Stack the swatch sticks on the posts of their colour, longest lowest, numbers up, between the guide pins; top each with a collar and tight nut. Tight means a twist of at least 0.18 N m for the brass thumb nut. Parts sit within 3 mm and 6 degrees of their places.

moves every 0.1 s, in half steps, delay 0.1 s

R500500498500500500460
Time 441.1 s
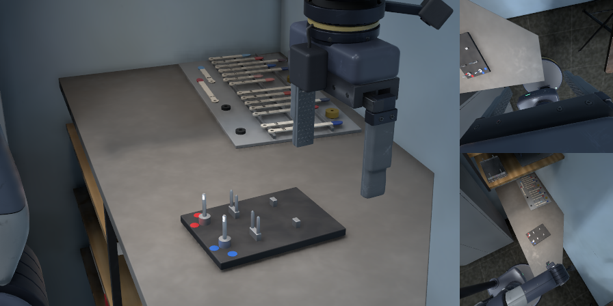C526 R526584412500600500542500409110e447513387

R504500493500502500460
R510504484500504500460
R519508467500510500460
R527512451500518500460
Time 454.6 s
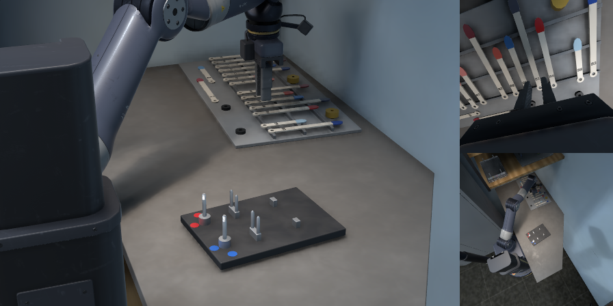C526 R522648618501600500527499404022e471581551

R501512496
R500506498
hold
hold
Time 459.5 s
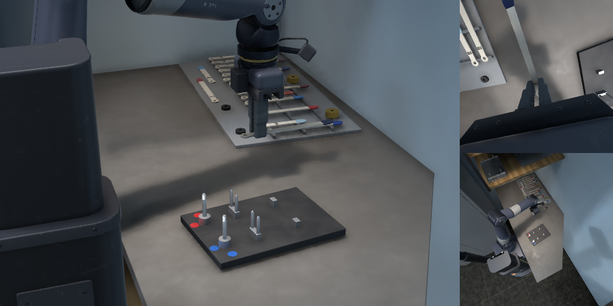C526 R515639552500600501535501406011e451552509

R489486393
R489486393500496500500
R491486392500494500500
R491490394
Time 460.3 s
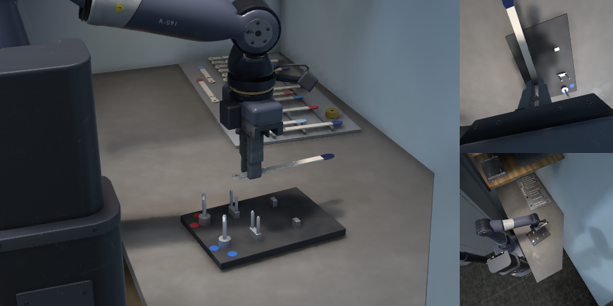C526 R510636507500600501541501409011e432549494

R496500436
R497502450500498500500
R499504469
R500504482
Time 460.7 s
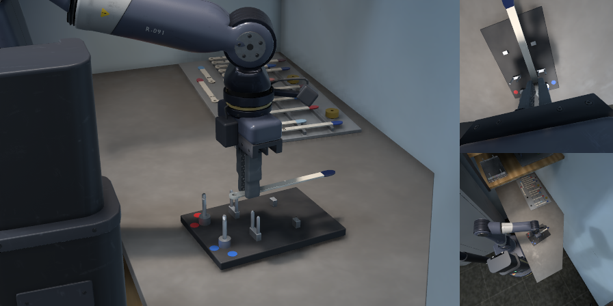C526 R508636494500600501542501409011e429549494

R500502492
hold
hold
hold
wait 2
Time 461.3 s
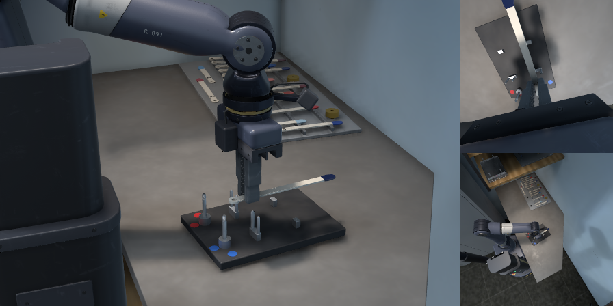C526 R508636492500600500542500409011e429549494

R502502502
hold
R502500502
hold
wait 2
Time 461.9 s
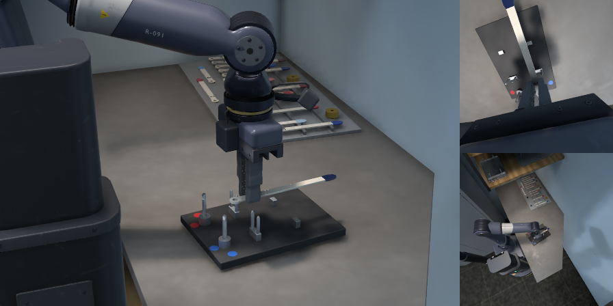C526 R508637493500600500542500409011e429549494

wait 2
R498502500
R495504497
R493506494
R493506494
R493506494
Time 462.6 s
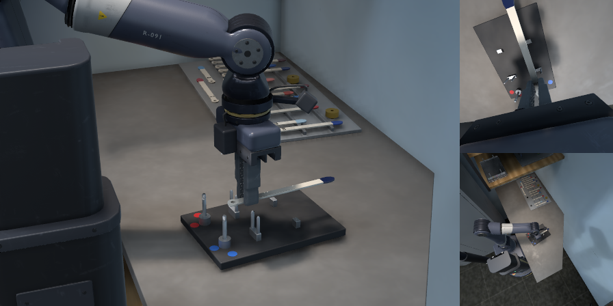C526 R508638492500600500542500409011e429549494

R493506494
R493506494
R493504494
R493504494
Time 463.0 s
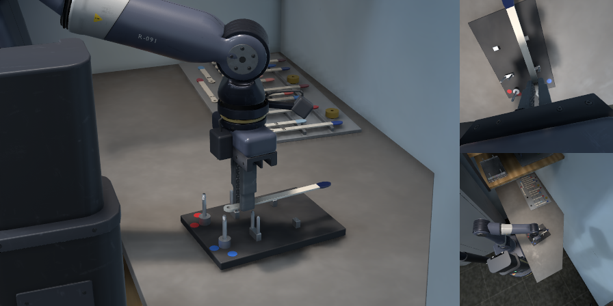C526 R506639491500600500542500409011e428549494

R493506494
R495508495
R497510497
R500512500
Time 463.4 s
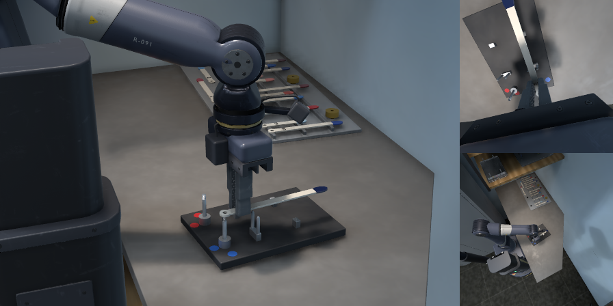C526 R505640489500600501542500409011e427549494

R500512502
R500510502
R500510500
R500512500
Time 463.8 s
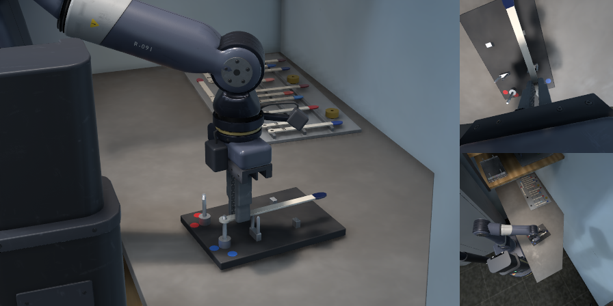C526 R505643489500600500542500409011e428549494

R500512502
R500510502
R500510500
R500510500
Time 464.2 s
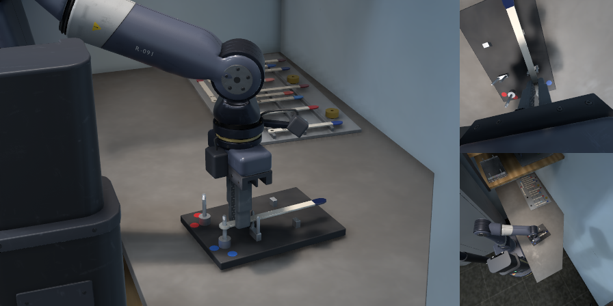C526 R505645489500600500542500409011e429549494

R500510500
R500512500
R500512502
R500510502
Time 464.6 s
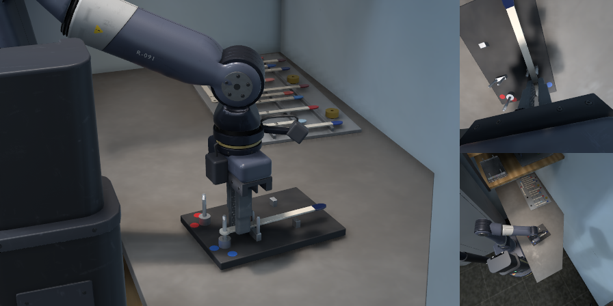C526 R505648489500600500542500409011e431549494

R500510500
R500510500
hold
hold
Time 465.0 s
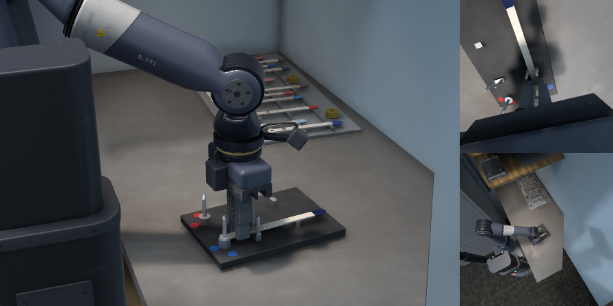C526 R505650489500600500542500409011e432549494

R500502502500500502510
hold
hold
hold
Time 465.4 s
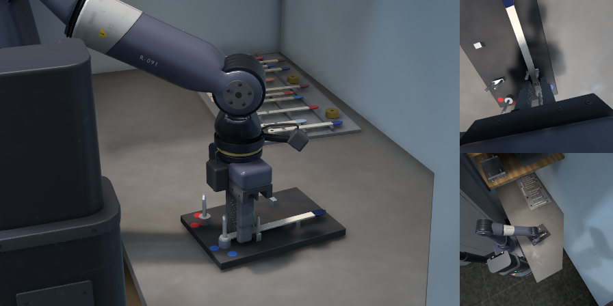C526 R505650489499600500542500409021e433549494

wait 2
R500486500
R500472500
R500456500
R499446504500500500503
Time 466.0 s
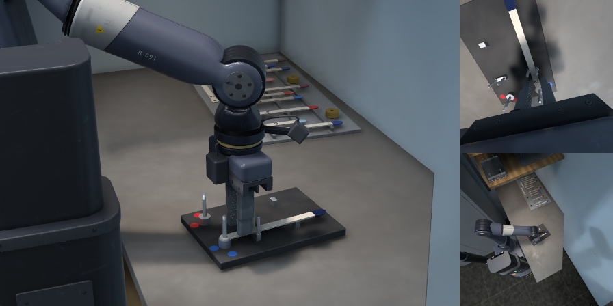C526 R505646489499600500542500409021e431549494

R502450517500498498500
R504462538500496498500
R508478565502490498500
R510488586506484499500
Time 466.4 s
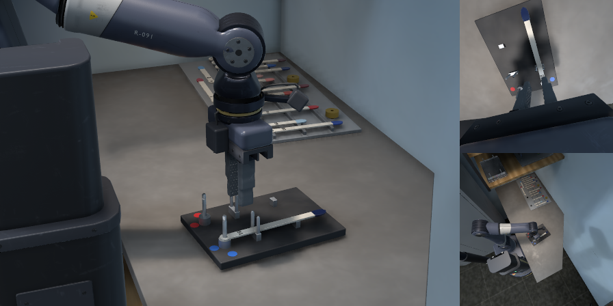C526 R505637495501600500544500410024e426549494

R513496601509478498500
R513500609509474496500
R512502611509472496500
R512502611509472496500
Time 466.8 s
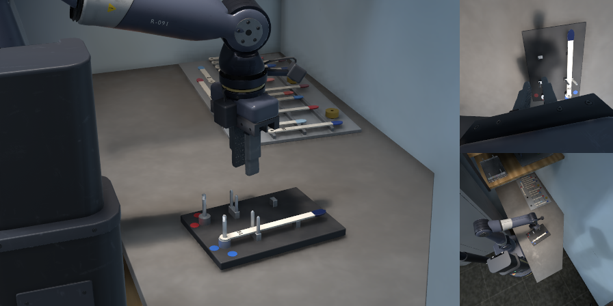C526 R508636517502600506559503419024e429549494

R512504613511470496500
R512506613513468497500
R512506611513466495500
R512506611511466494500
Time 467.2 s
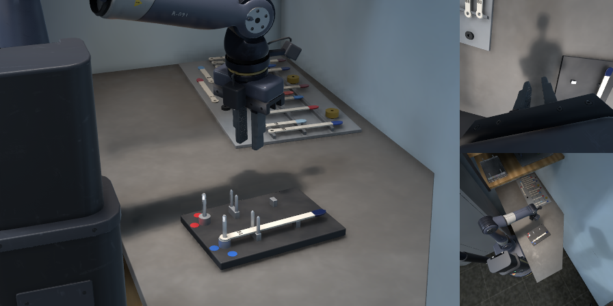C526 R511637541503599514576507436024e438549497

R510506611511466494500
R512508611513464495500
R512508611513464495500
R511508609513466495500
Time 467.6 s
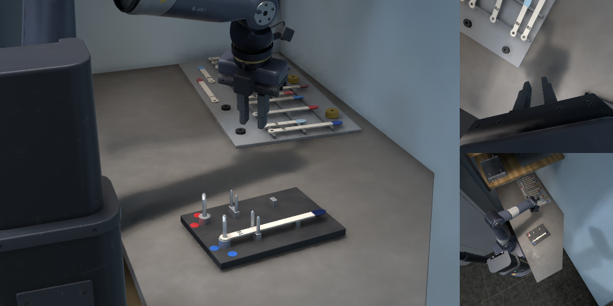C526 R514638565502597522591508458024e447551505

R511506609511466496500
R511508609511466494500
R510508611513466495500
R510508611513468495500
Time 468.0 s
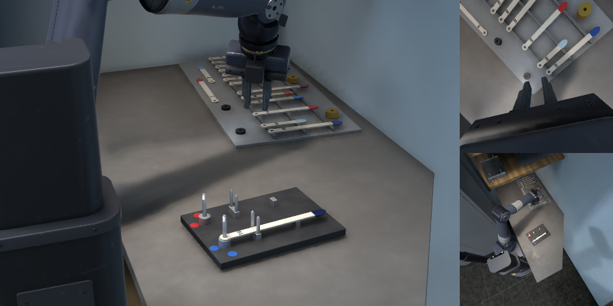C526 R516639589499595530598507483024e456555517

R511508609511468496500
R511508609511470496500
R511508609509472496500
R511508609509474496500
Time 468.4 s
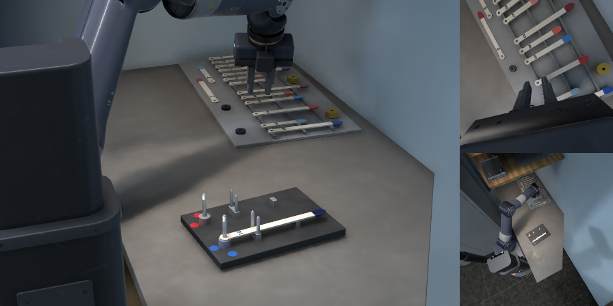C526 R519641613493593536600504507024e465564531

R511510607509476496500
R510510603509480496500
R508508594507486497500
R507508581504492499500
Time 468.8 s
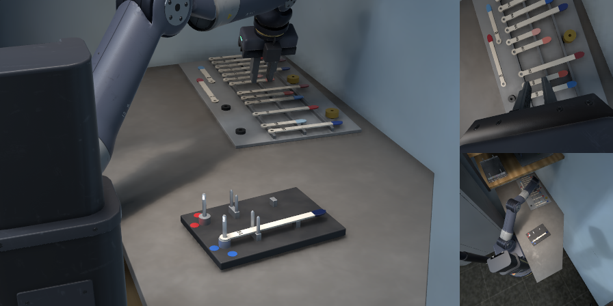C526 R522643636489591540597501524024e473578546

R507512563
R506512546
R502510527
R501508513
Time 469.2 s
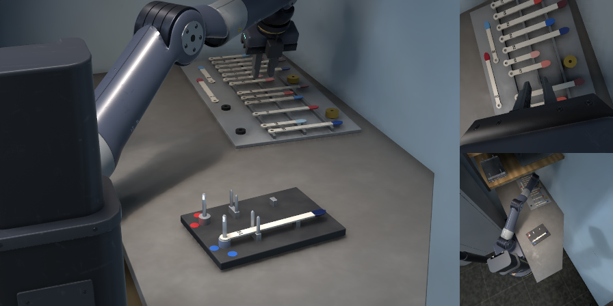C526 R523646649489591540597501526024e478594557

R502504502
R500502500
hold
hold
hold
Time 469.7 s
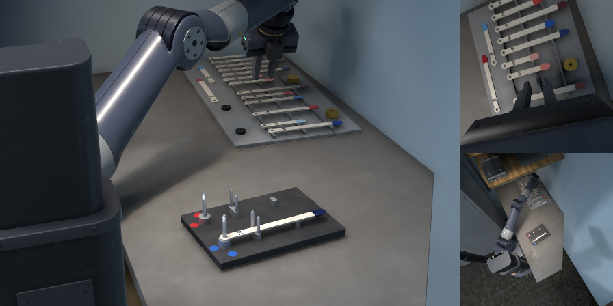C526 R523647650489591540597500526024e478596559

hold
hold
R499496496
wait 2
R498500498
hold
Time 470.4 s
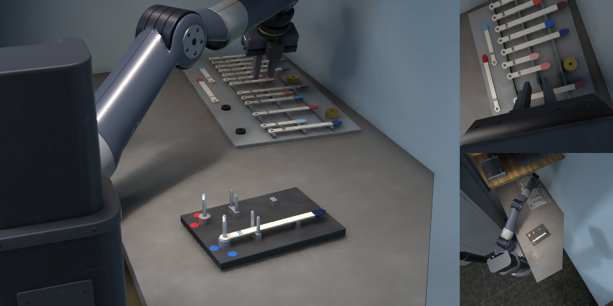C526 R523647649489591541597500526024e478596559

R498498498500500500493
R500504502
R499512504
R499518504
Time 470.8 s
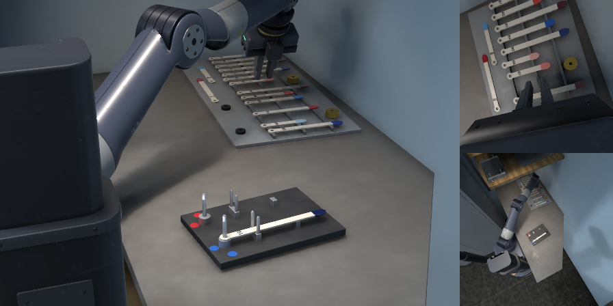C526 R523647649489591540597500526017e478596559

R501518504
R500516502
R500508500
R498502498
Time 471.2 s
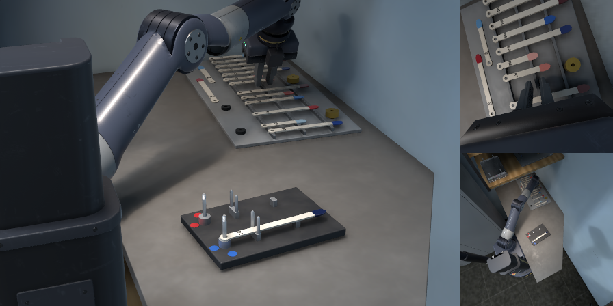C526 R523652650489591540597501526017e479598560

hold
hold
hold
R500498500
R500502500
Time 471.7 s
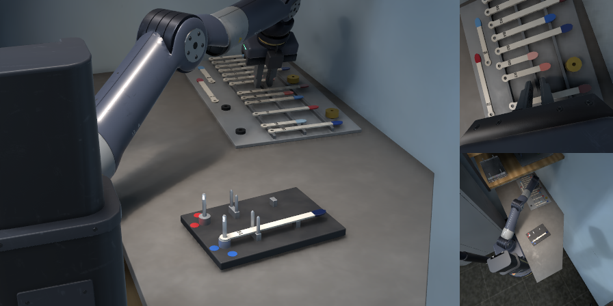C526 R523652650489591540597500526017e479598560

R498506498
R498508498
R498508498
R500510498
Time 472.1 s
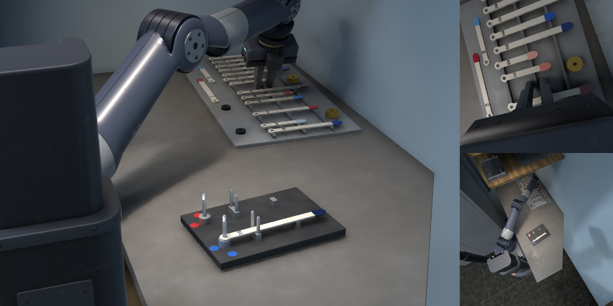C526 R523653650489591540597500526017e479598560

R498498498
hold
R500498500
hold
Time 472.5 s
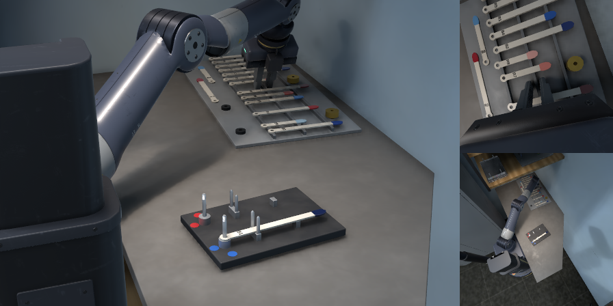C526 R523654650489591540597500526017e479597559

hold
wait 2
R498496498500498500483
hold
hold
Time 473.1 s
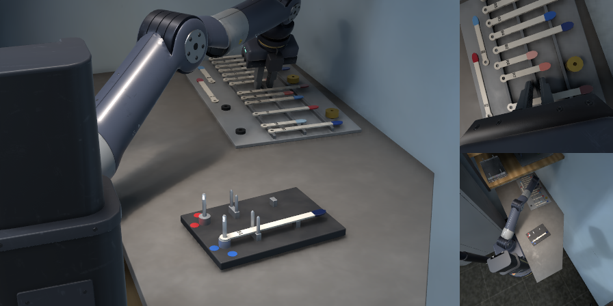C526 R523654650489591540596500526016e479598560

hold
hold
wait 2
R497498495
R495498493
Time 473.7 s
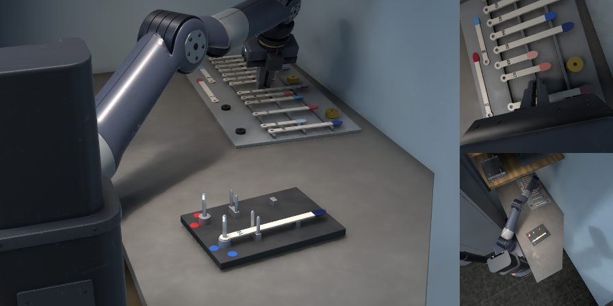C526 R523653650488591540596500527006e479598560

R492498488
R491498486500500500500
R491498486
hold
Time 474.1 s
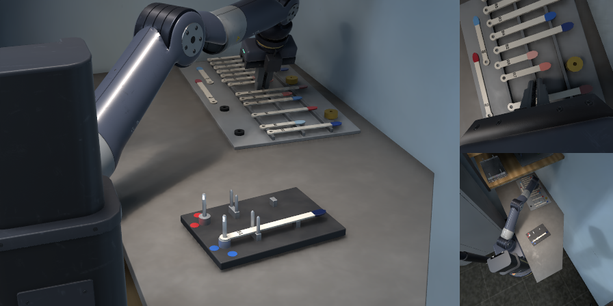C526 R522653649489591541596500526006e478595558

R495498493500500500500
R497498495
hold
hold
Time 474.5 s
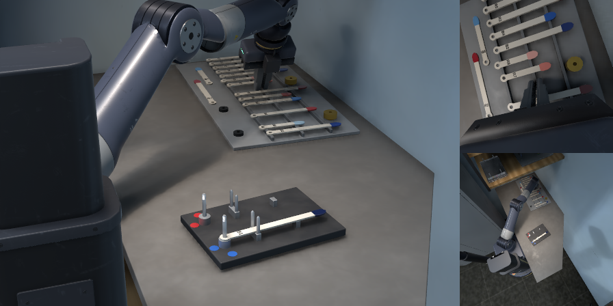C526 R522653648489591541596500526006e477593557

R494498490
R491498484
R485498474
R481498467
R476498458
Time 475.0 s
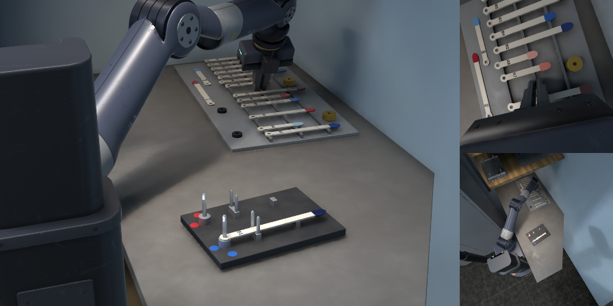C526 R521653646489590541596499526006e476589555

R472498449
R468498440
R465498435
R463498435
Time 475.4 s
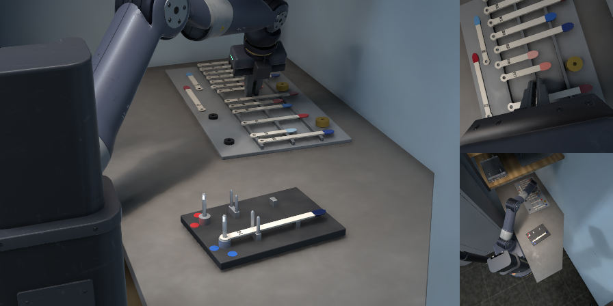C526 R515653637489590542596499526006e471579548

R463498437
R464498439
R466498439
R466498439
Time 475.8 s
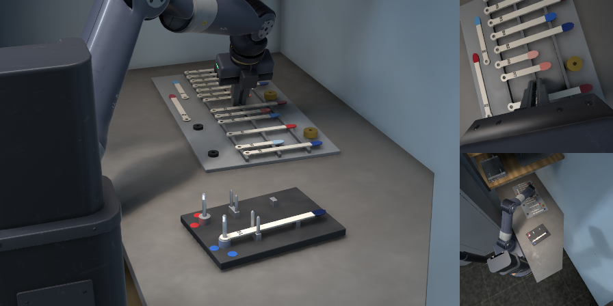C526 R508653624489590542596499526006e465568539

R466498439
R468498442
R469498446
R473498453
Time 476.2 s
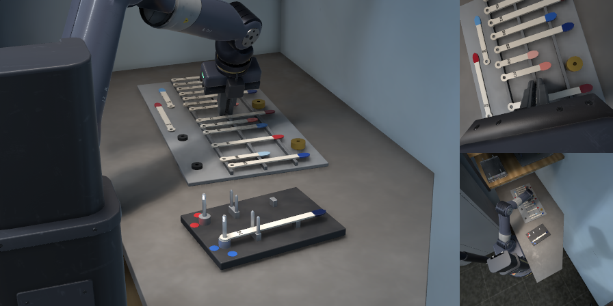C526 R501653612489590542597499526006e459561530

R478498460
R483498467
R485498474
R489498483
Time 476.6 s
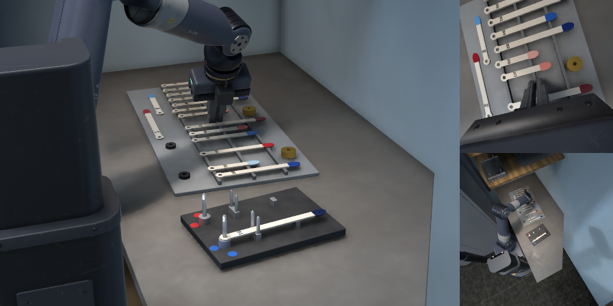C526 R496653604489590542596500526006e455557524

R494498489
hold
hold
R498498498
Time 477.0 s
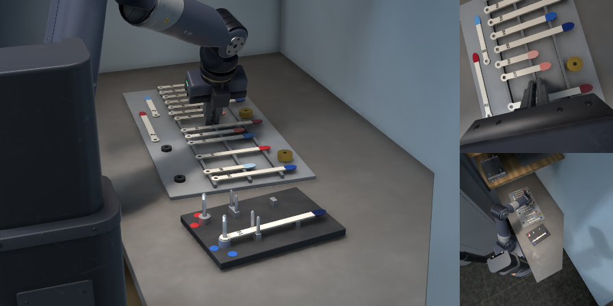C526 R494653601489590541596500526006e454556522

hold
hold
R500498500500500500500
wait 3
R500498500500500500511
hold
hold
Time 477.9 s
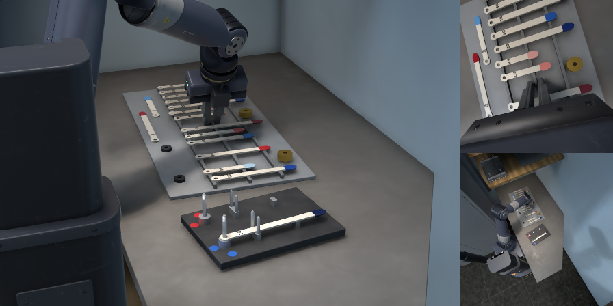C526 R494653602489590541596500526015e454556522

hold
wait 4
R500502500
hold
hold
